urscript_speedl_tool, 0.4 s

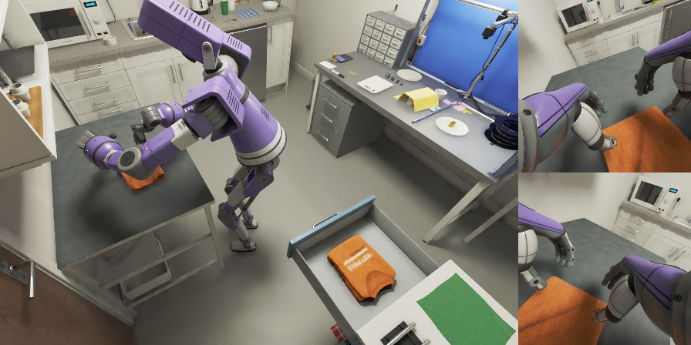R -583 881 964, -17 96 -22, -68 5 73, 49, tips 15 15 124, 21 79 125, 4 79 125, -12 80 121. L -669 881 893, 25 96 13, 60 -5 -80, 49, tips 15 -15 124, 21 -79 125, 4 -79 125, -13 -80 121. Base. Camera 973, 0 75 66, 100 0 0

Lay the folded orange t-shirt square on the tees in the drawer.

speedl(in_tool([-0.026, 0.007, 0.091, -0.01, 0.00, 0.03]), a=5) # right
rq_move(122) # right
set_thumb([0.000, 0.000, 0.000]) # right
set_index([0.000, 0.000, 0.000]) # right
set_middle([0.000, 0.000, 0.000]) # right
set_ring([0.000, 0.000, 0.000]) # right
speedl(in_tool([-0.026, -0.011, 0.089, -0.01, 0.00, 0.04]), a=5) # left
rq_move(124) # left
set_thumb([0.000, 0.000, 0.000]) # left
set_index([0.000, 0.000, 0.000]) # left
set_middle([0.000, 0.000, 0.000]) # left
set_ring([0.000, 0.000, 0.000]) # left
set_base([0.000, 0.000, 0.000])
